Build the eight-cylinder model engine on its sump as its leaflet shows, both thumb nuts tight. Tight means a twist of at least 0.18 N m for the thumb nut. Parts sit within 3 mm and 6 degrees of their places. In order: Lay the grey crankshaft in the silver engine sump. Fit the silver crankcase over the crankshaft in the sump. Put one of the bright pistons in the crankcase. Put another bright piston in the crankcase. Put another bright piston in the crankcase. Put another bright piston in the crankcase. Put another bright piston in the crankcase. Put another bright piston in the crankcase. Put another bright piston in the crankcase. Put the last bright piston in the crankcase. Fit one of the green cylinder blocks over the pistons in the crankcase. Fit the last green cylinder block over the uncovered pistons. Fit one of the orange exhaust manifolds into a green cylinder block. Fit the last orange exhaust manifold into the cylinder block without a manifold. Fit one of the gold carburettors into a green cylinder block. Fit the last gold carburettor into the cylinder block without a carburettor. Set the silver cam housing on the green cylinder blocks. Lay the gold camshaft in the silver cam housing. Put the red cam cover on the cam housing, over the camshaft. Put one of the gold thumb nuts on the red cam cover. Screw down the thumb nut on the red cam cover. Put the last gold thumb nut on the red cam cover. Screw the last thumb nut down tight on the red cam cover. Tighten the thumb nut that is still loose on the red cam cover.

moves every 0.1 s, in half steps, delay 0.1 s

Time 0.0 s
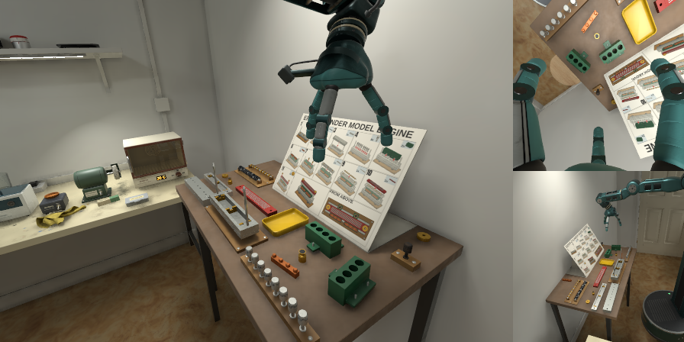C522 R533531356500600500560500580148t500416653i573542653m427542653e488453341

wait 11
R502502503502498499500
R506506508503496498500
R508510514503494495500
R512512519505492493500
R514514525507488492500e489542506
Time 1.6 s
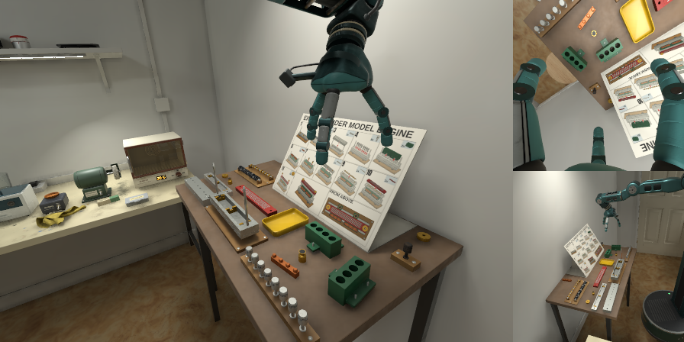C522 R535533358503600502558497582148t500416653i573542653m427542653e488455342

R515518529507486489500e488552504
R516520530509484488500e482552504
R515520532510482487500e480558503
R512520534509480485500
R508518537510478484500
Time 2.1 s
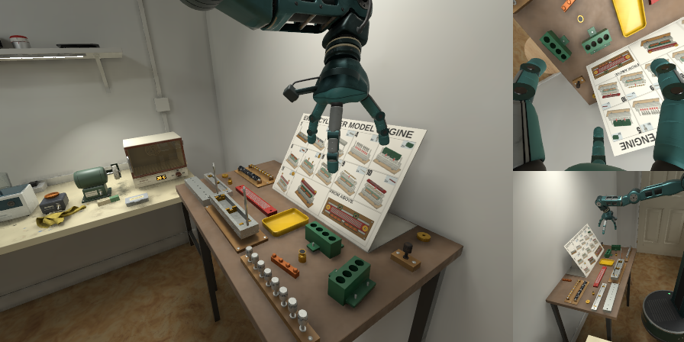C522 R539537366511599511545486588148t500416653i573542653m427542653e484467343

R504516535511478481500
R499514531511478481500
R492510529509476483500
R488506524509476483500
R483504521508476481500
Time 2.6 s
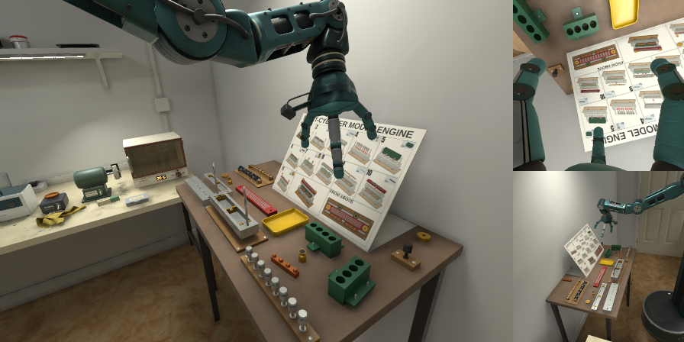C522 R539541374522595522523473593148t500416653i573542653m427542653e476484342

R478500517506478482500
R474496513506478482500
R472494509506480482500
R471494505506482485500
R471492502505484486500
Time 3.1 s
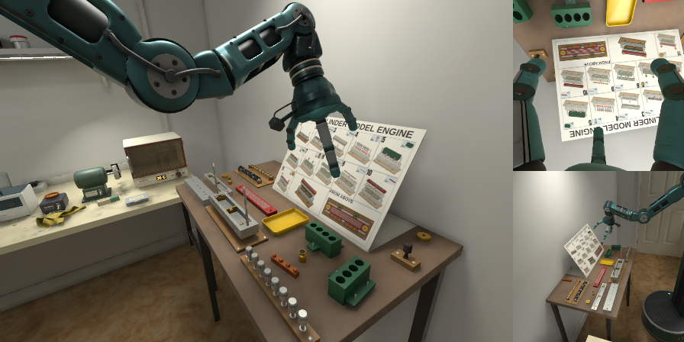C522 R533540378532589533500465594148t500416653i573542653m427542653e464500339

R473490498503486488500
R474492500501488489500
R479492499503490490500
R482494499502492493500
R488496497502494496500
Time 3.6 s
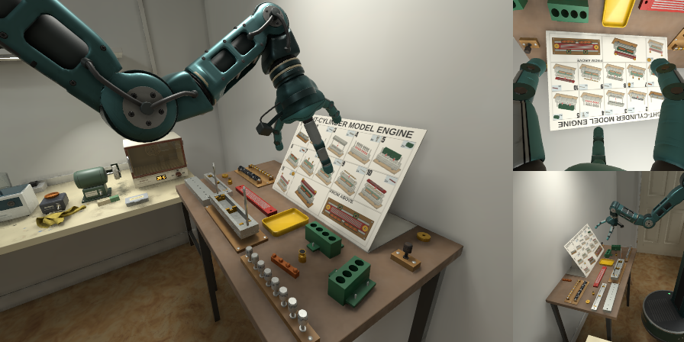C522 R527538378536585539485464592148t500416653i573542653m427542653e456508335

R493498498
hold
hold
R500500503498500501500
R496500508495500509500t500506500i495497500m505497500
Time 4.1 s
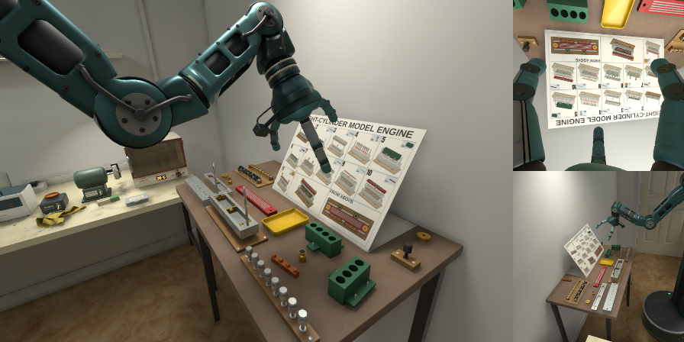C522 R525537378536584540483463592148t500416653i573542653m427542653e454510334

R492502516490498516500t500512500i490494500m510494500
R485504527490488510500t500511500i490494500m510494500
R478508537494476499500t500509500i491495500m509495500
R470510543493470501500t500506500i491495500m509495500
R467508546490472510500t500505500i491495500m509495500
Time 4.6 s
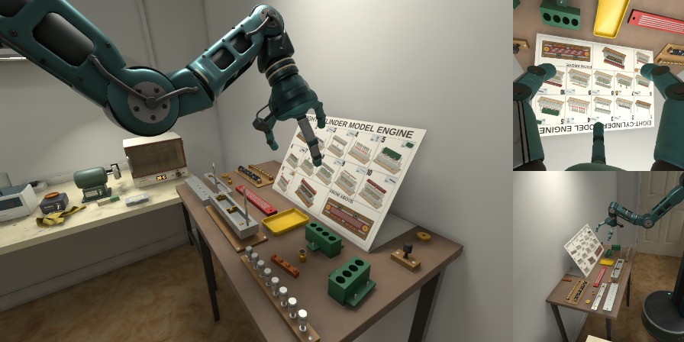C522 R522539384527588538475468592123t500430653i560535653m440535653e455507338

R470506543484480522500t500505500i491495500m509495500
R472508539479488532500t500507500i491495500m509495500
R476508537476492534500t500508500i490495500m510495500
R474506535476494534500t500508500i490494500m510494500
R458506540482476522500t500508500i490494500m510494500
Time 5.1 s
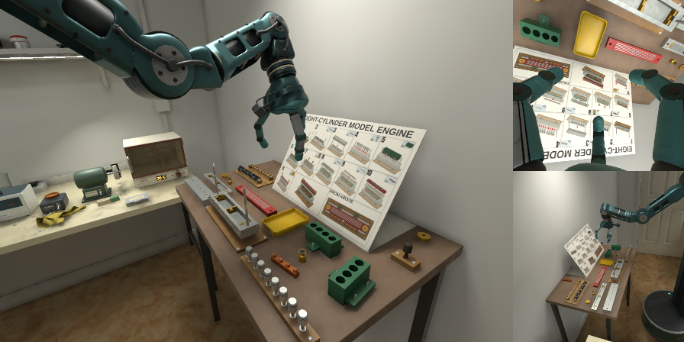C522 R513541394501597525468477592095t500440653i546527653m454527653e460496349

R438510551493452508500t500508500i490494500m510494500
R422514553500436497500t500508500i490494500m510494500
R418512551502430493500t500509500i490494500m510494500
R418510544498428491500t500512500i495497500m505497500
R418510538497428490500t500512500i496497500m504497500
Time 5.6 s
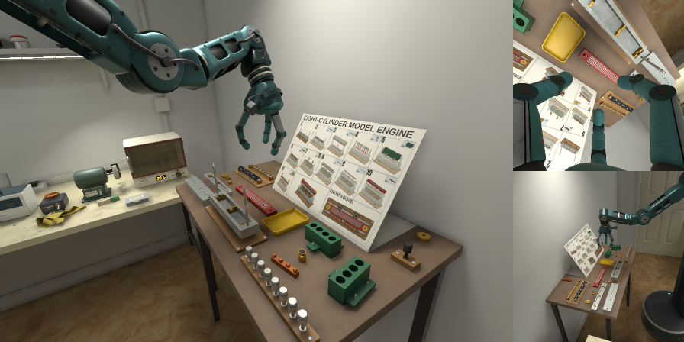C522 R496544406488598516430481569064t500453653i532518653m468518653e454494357

R418508531496428488500i498499499m502499499
R417506524495426487500t500507498i488493496m512493496
R422502518493430485500t500504500i499499500m501499500
R431500513492436483500t500506498i494497498m506497498
R448498508495450487500t500501501i505503502m495503502
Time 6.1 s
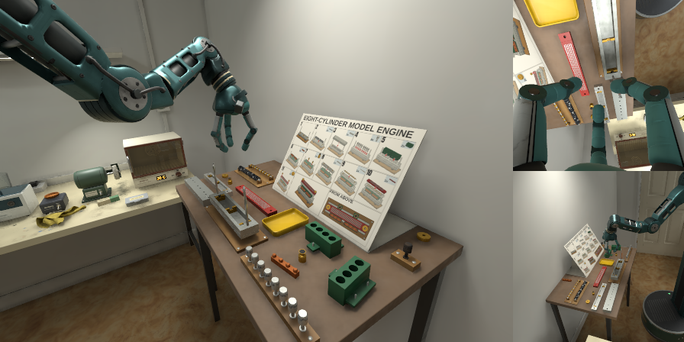C522 R476545413494600504401494514045t500466652i525514651m475514651e437505356

R464498503495466491500
R483500501498482494500t500499501
R494500499499492498500
R500500500500498500500
hold
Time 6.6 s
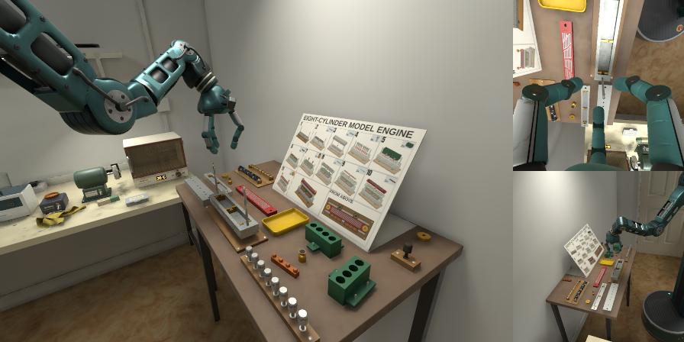C522 R469545413500600500400500492050t500467653i529517653m471517653e431509353

hold
R502500499 B500500501
R503500498500502500500 B500500503
R508500497 B500500507
R509500495500502500500 B500500510
R511500494500502500500 B500500513
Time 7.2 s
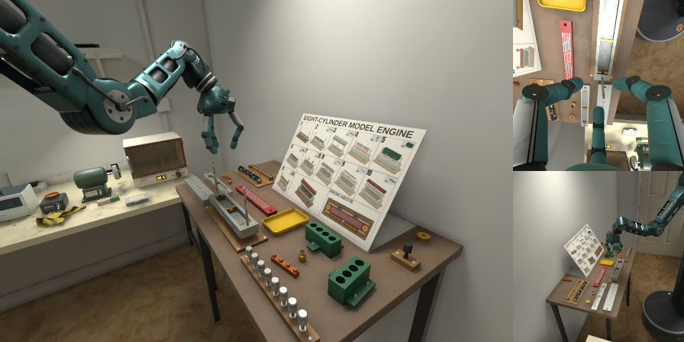C522 R469545414500600500400500491050t500467653i529517653m471517653e430509353

R514500492500504500500 B500500516
R517500490500504500500 B500500519
R523500488500506500500 B500500520
R528500485500506500500 B500500521
R534500482500508500500 B500500523
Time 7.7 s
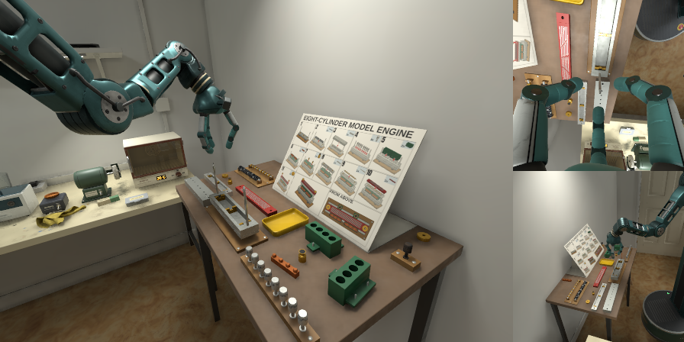C522 R466545415500600500401500489050t500467653i529517653m471517653e428509354

R536500481500508500500 B500500524
R539500480500508500500 B500500525
R539500479500508500500 B500500524
R541500478500510500500 B500500524
R541498479499510498500 B500500522
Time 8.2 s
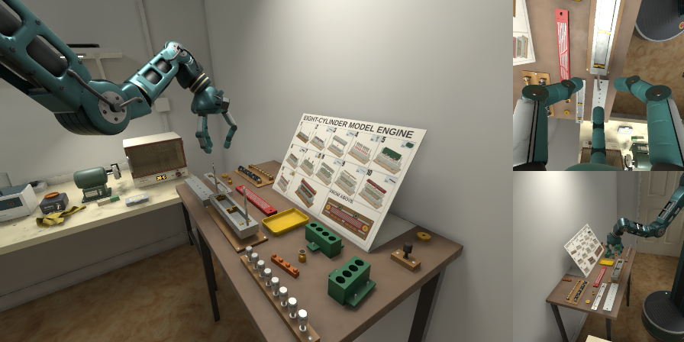C522 R464545416500600500401500488050t500467653i529517653m471517653e427509355

R541498480499508498500 B500500521
R539500480500508500500 B500500519
R535500480500508500500 B500500517
R533500482500508500500 B500500515
R530500484500508500500 B500500512
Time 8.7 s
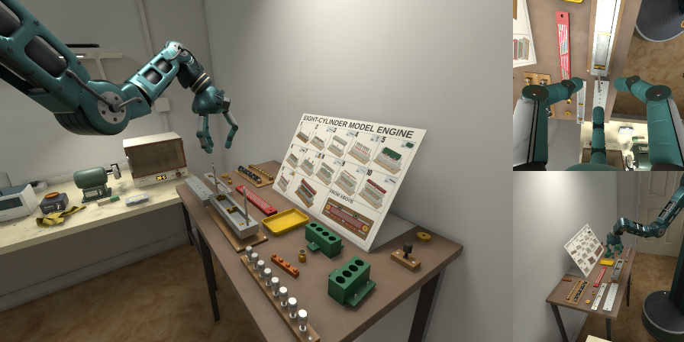C522 R465545416500600500401500488050t500467653i529517653m471517653e427509355

R527500487500506500500 B500500509
R522500490500504500500 B500500506
R518500492500504500500
R514500492
R512500493500502500500
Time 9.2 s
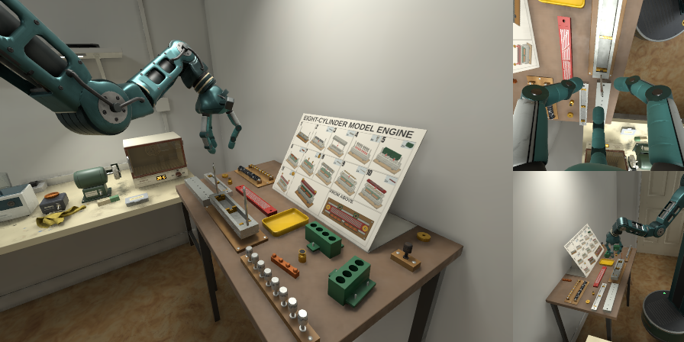C522 R468545414500600500400500491050t500467653i529517653m471517653e427509355

R508500494500502500500
hold
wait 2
E501500
E503500
E505500
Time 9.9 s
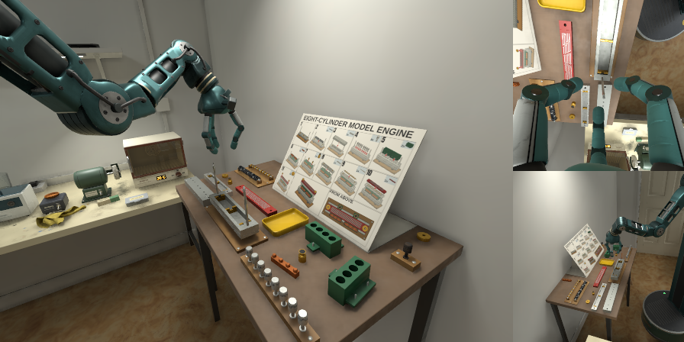C522 R469545413500600500400500492050t500467653i529517653m471517653e428509354

hold
hold
hold
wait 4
B502500500
B509500500
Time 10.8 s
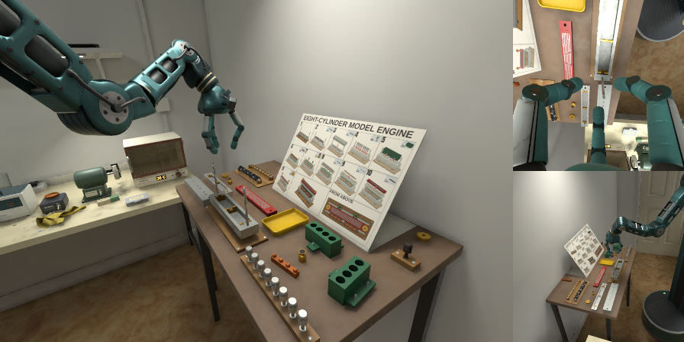C522 R469545413500600500400500492050t500467653i529517653m471517653e428509354

B521500501
B534500501
B546500500
B555500500
B562500500
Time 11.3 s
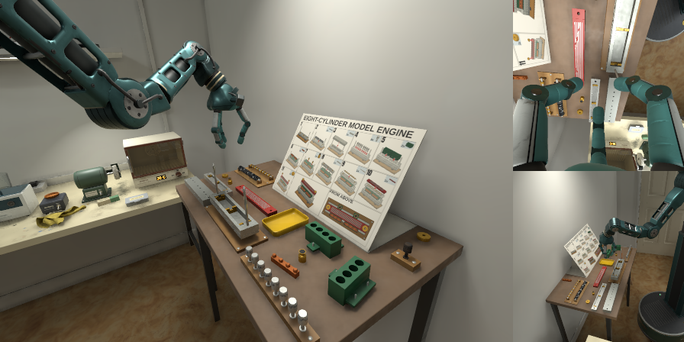C522 R475544427500600500400500492050t500467653i529517653m471517653e433509366

B566500501
B568500501
B567500501
B563500500
B557500500
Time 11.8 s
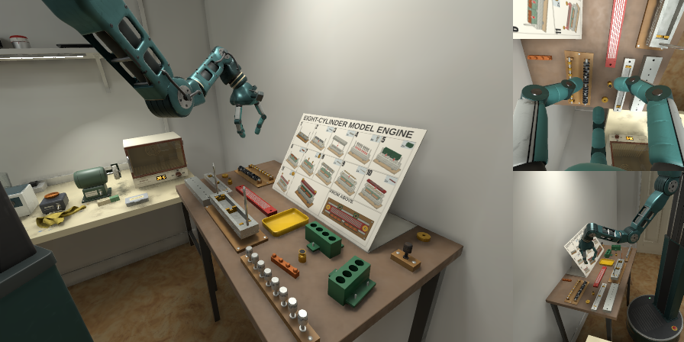C522 R488545459500600500400500492050t500467653i529517653m471517653e446509397

B549500500
B538500501
B525500500
B512500500
hold
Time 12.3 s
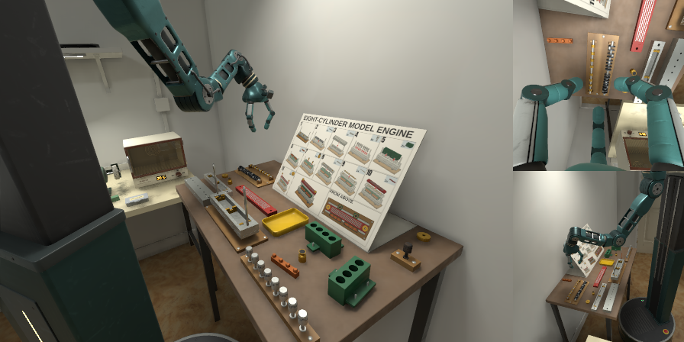C522 R496545479500600500400500491050t500467653i529517653m471517653e454509418

hold
hold
hold
hold
hold
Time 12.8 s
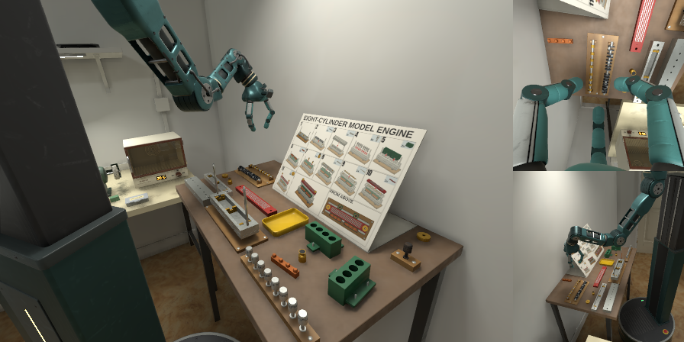C522 R495545478500600500400500491050t500467653i529517653m471517653e455509419

hold
hold
R493512499500496500500
R488530503500490500500
R478552505500480500500
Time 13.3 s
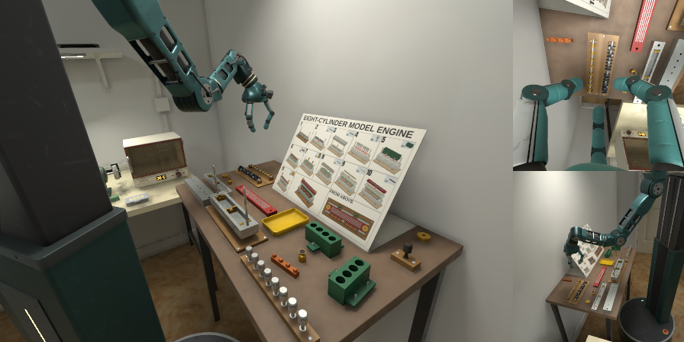C522 R495546478500600500401500490050t500467653i529517653m471517653e454510419

R471570508500474500500
R460588508500468500500
R456596509502464499500
R458594509502466499500
R464582508502470499500
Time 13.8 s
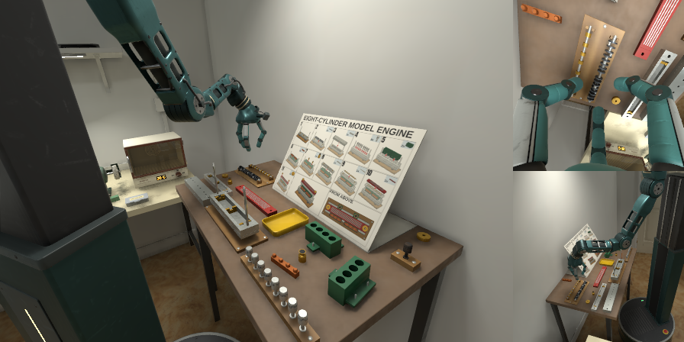C522 R486567480500600500407500464050t500467653i529517653m471517653e449515412

R474560506500478500500
R482540503500484500500
R492520501
R497508499
hold
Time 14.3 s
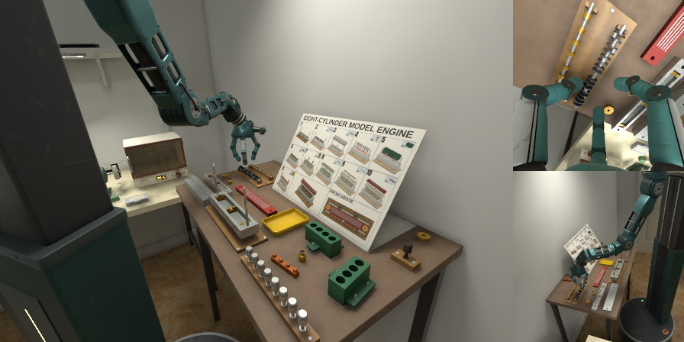C522 R481579481500600499413500451050t500467653i529517653m471517653e447517410

hold
R500516500
R502532499
R502542499
R503544501503500501500
R500544500
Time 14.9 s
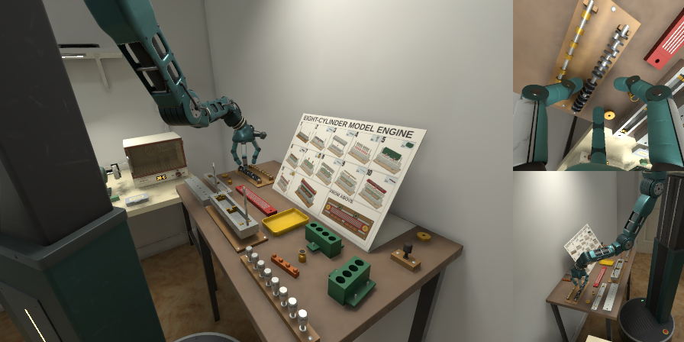C522 R481584481500600499413500451050t500467653i529517653m471517653e447517410

R500538500
R498532501
R500528500
R500518500
hold
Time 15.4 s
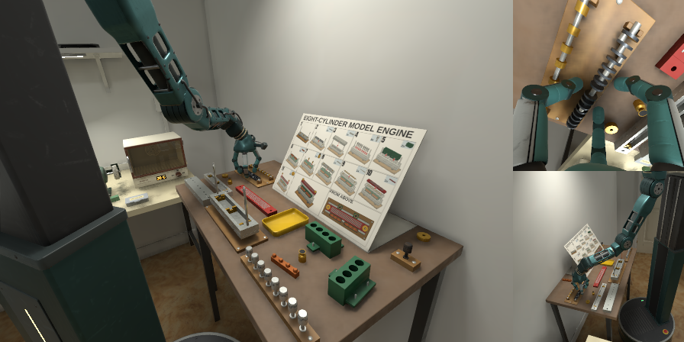C522 R481594481500600500413500451050t500467653i529517653m471517653e448515412

hold
hold
Rt500505500i495497500m505497500
hold
Rt500505500i495497500m505497500
Rt500505500i495497500m505497500
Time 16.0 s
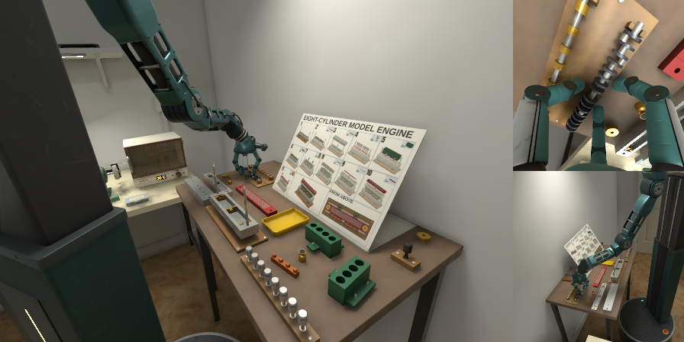C522 R481594481500600501413500451043t500470653i526515653m474515653e448515412

Rt500505500i495497500m505497500
Rt500505500i495497500m505497500
Rt500505500i495497500m505497500
Rt500505500i495497500m505497500
Rt500505500i494497500m501499500
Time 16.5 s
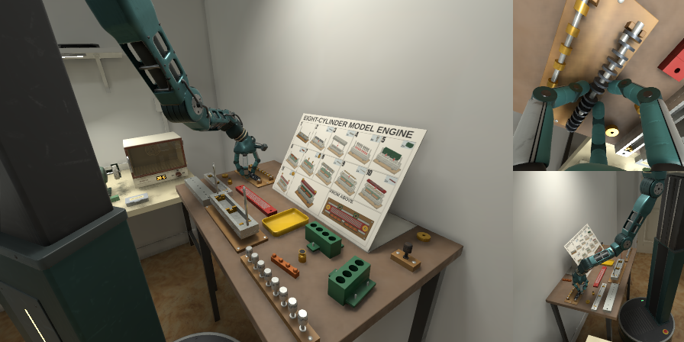C522 R481594481500600501413500451028t500478653i519511653m481511653e448515412

Rt500505500i494497499m500500499
Rt500506500i493496499
Rt500500499i493496498
Ri493496499
Rt500500499i495497499
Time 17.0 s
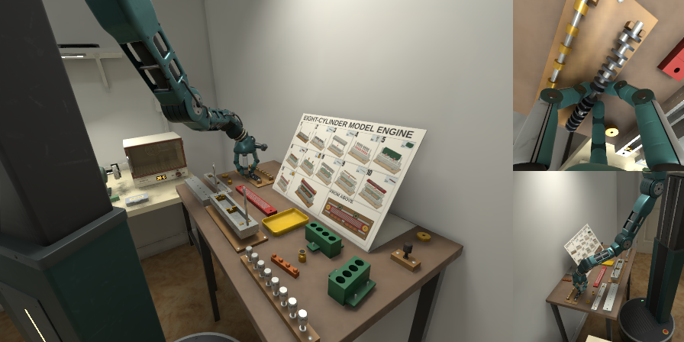C522 R481594481500600501413500451021t500482654i515509654m482511652e448515412

Rt500508498i493496496m505497498
Rt500512496i489493493m510494496
Rt500514494i485491490m513493493
Ri485491491m509495495
Rm508495496
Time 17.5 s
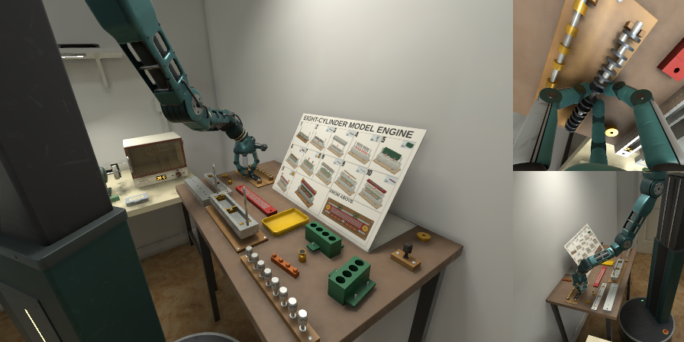C522 R481594481500600500413500451016t500482653i513507653m486508651e448515412

Ri486491492m507496497
Ri487491492
Ri487491492
Ri487491492m507495496
Ri487490492m507495496
Ri487490492m507495496
Ri487490492m507495497
Ri487490492m506495497
Ri487489492m506495497
Ri487489492m506495496
Ri488489492m506495496
R501488502i488489492m506494496
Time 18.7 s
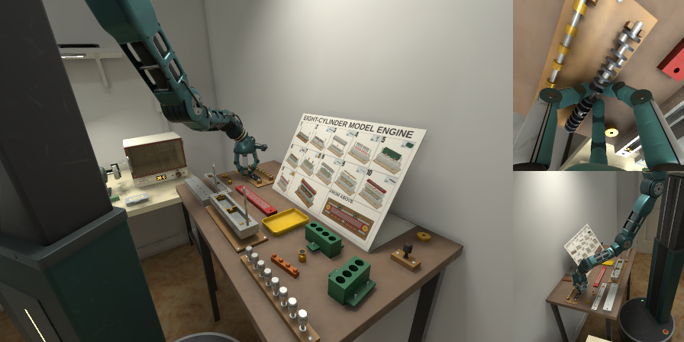C522 R481594481500600500413500451016t500482653i513507653m486508651e448515412

R501470502i488489492m506494497
R503454492i488488492m506494497
R502446473t500510496i492491495m501497499
R504434446t500511495i492490494m502497498
R506420424t500512495i490489493m503496498
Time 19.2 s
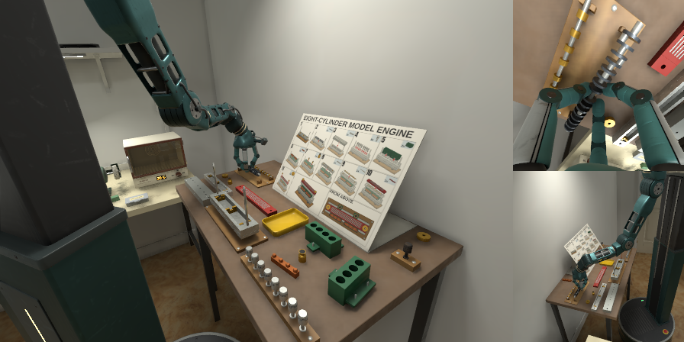C522 R482587479500600501413500451016t500482653i512507653m486508651e447518408

R508410408t500513494i489488492m505495497
R508404399t500514494i489488492m505494497
R509402397i489488492m505494497
R509402397i489488493m504495498
R508408399i490488493m504495498
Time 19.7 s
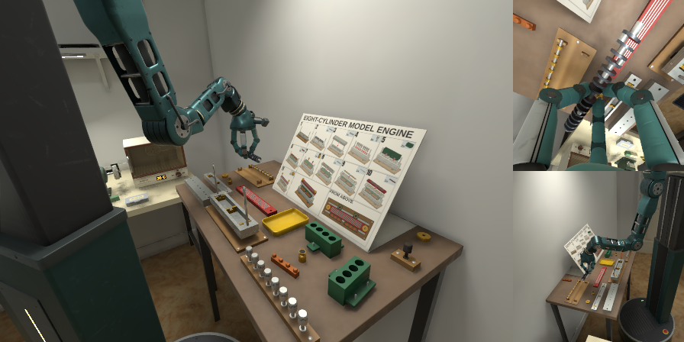C522 R483564456500600502413501451015t500482653i512507653m486508650e443525389

R509420406i490488493m503495498
R507438422i490488493m503495498
R507462443i490487493m503495498
R503482466i490487492m502495498
R503494486i490487492m502495498
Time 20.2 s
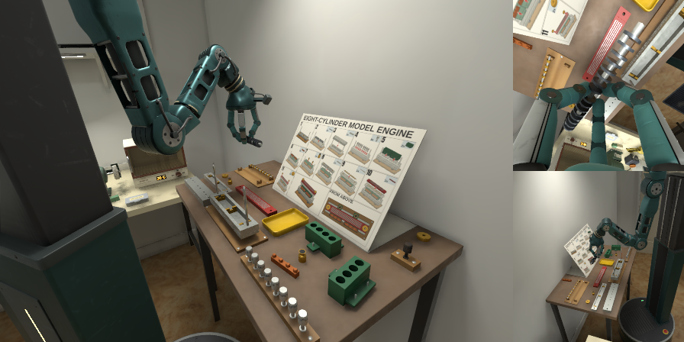C522 R485546435500600501413501451015t500482653i512507653m487508651e441527380

R501498497497500499500i490487492m502495498
Ri491487493m502495498
Ri491487493m502495498
R500498500t501515493i491488493m501495498 B496500500
Ri491488493m501494498 B485500500
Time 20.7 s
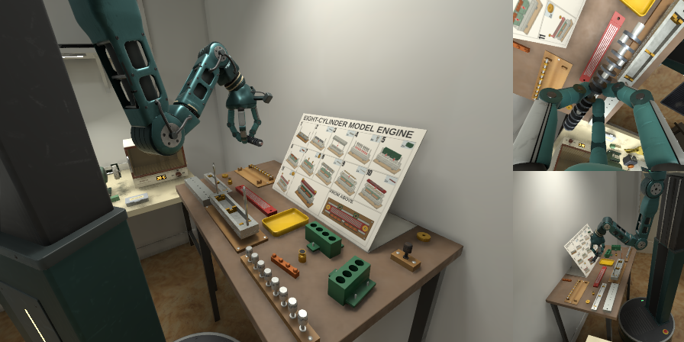C522 R485545433500600500413500451015t500481653i512507652m487508651e441527380

Ri491488493m501494498 B469500500
Ri491488493m501494499 B454500501
Rt501515493i491488493m501494499 B445500501
Rt501515493i491488493m501494499 B442500501
Rt501515493i491488493m501494498 B445500501
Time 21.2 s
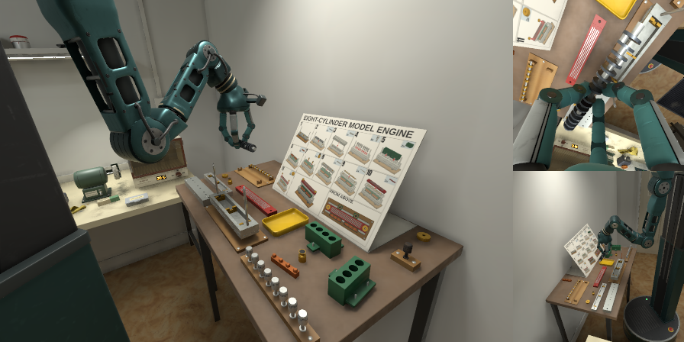C522 R479545418500600500413500451015t500482653i512507652m486508651e435527364

Rt501515493i491488493m501494498 B454500501
Rt501515493i491488493m501493498 B468500501
Rt501515493i491488494m500493499 B485500500
Rt501515493i491488494m500493499
Rt501515493i491488494m500493499
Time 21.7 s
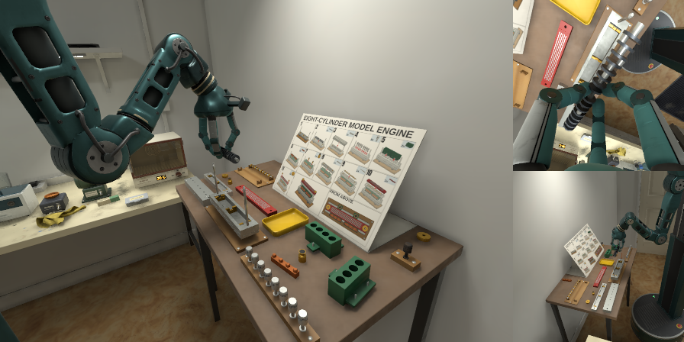C522 R471545398500600501413501450015t500482653i512507652m486508651e427527345

Rt501515493i490488493m500493498
Rt501515493i490488493m500493498
Rt501515493i490488493m500493498
Rt501515493i490488493m500493499
Rt501515493i490488493m500493499
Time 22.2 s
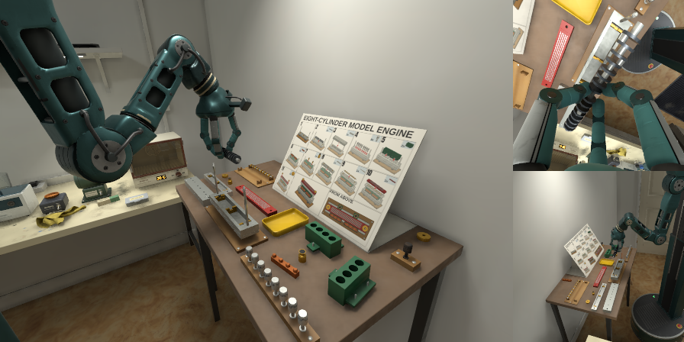C522 R471545399500600500413500450016t500482653i512507653m486508651e427527346

Rt501515493i490488493m500493499
Rt501515493i490488493m500493499
Rt501515493i490488493m500493499
R498504496t501515493i490488493m500493498
R498518494t501515493i490488493m501493498
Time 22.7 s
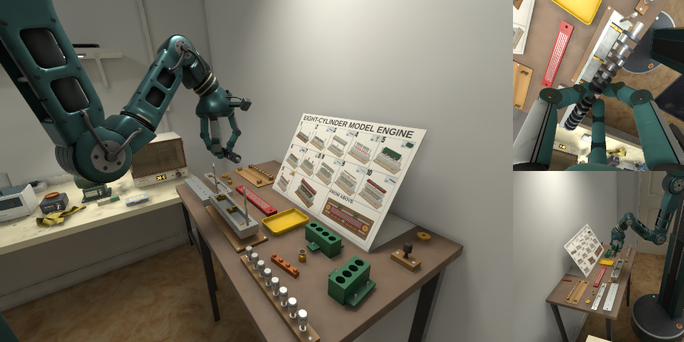C522 R471545399500600500413500450016t500482653i512507653m486508651e427527346

R500532494t501515493i490488493m500493498
R500536494500502500500t501515493i490488493m500493499
R500530494t501515493i490488493m500493499
Rt501515493i490488493m500493499
R499504498t501515493i490488493m500493498
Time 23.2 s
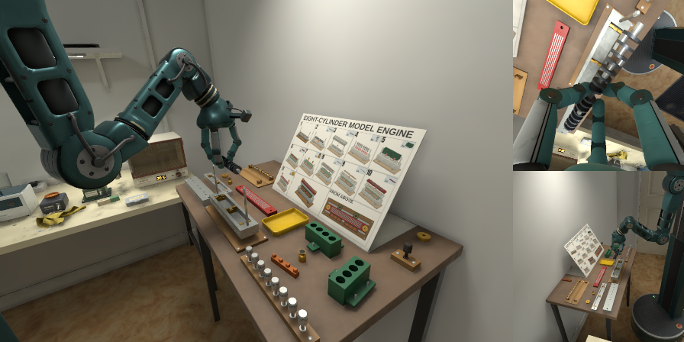C522 R471552398500600500413500451016t500482653i512507653m486508651e424528341

Rt501515493i490488493m500493498
Rt501515493i490488493m500493498
R500506500t501515493i490488493m500493499
R499524498503498501500t501515493i490488493m500493499
R498544496t501515493i490488493m500493499
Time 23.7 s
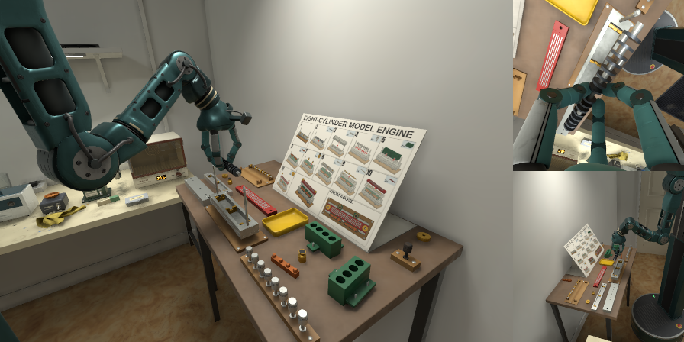C522 R471553398500600500413500451016t500482653i512507653m486508651e424528341

R500562496503498503500t501515493i490488493m500493498
R501568497t501515493i490488493m500493498
R499566498t501515493i490488493m500493498
R499560498502498499500t501515493i490488493m500493499
R499554498t501515493i490488493m500493499
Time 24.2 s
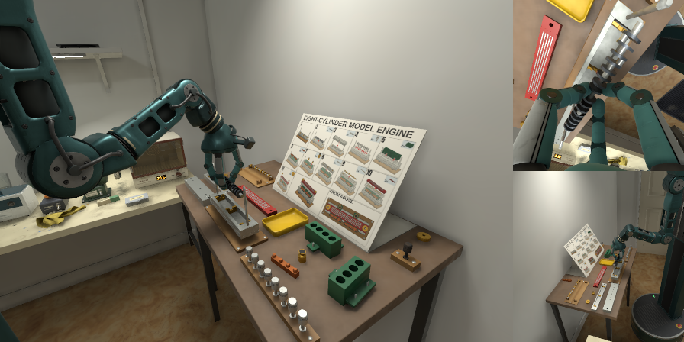C522 R471568397498600502413499450016t500482653i512507653m486508651e420528335

R500546500t501515493i490488493m500493499
R500540500t501515493i490488493m500493499
R500536500t501515493i490488493m500493499
R500532500t501515493i490488493m500493499
R500522500t501515493i490488493m500493498
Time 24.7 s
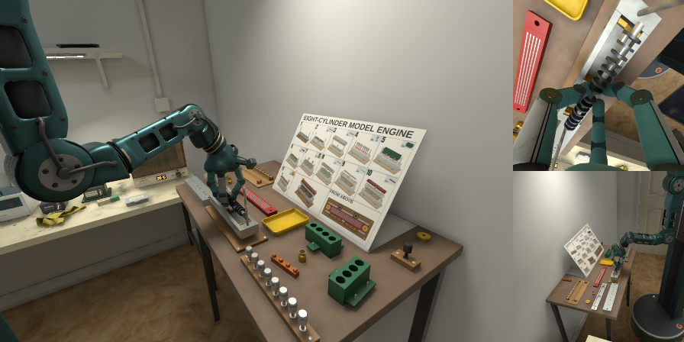C522 R471581397498600502414500449016t500482653i512507653m486508651e419528333

R499512498t501515493i490488493m501493498
Rt501515493i490488493m501493498
Rt501515493i490488493m500493499
Rt501515493i490488493m500493499
Rt500509496i495493496m500496499
